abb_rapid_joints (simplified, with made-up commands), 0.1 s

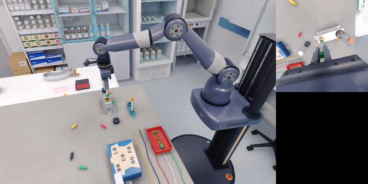R joints 10 57 43 0 80 -16, 666 -107 175, -1 0 -100, 11 -99 0, 14. Torso joints 573. Base. Camera 648 677 730, -16 -77 -61, -98 19 1
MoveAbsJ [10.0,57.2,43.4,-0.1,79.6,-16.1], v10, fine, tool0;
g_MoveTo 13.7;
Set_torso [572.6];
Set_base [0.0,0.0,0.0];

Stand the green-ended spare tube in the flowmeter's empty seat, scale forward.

MoveAbsJ [10.0,58.2,42.8,-0.1,78.9,-16.1], v80, fine, tool0;
g_MoveTo 8.5;
